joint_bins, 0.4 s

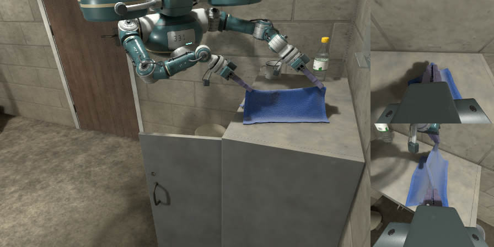R joints 56 1 -63 86 49 -59 1, 391 174 1019, 31 70 -64, 93 -37 5, 3. L joints 65 59 -69 88 30 -71 86, 498 425 1018, 59 48 -65, 72 -68 15, 4. Torso joints 610. Camera 1237 -397 1435, -82 29 -49, 36 93 -7

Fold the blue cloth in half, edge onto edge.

159 124 143 75 172 140 45 0 129 141 147 159 128 98 177 17 128
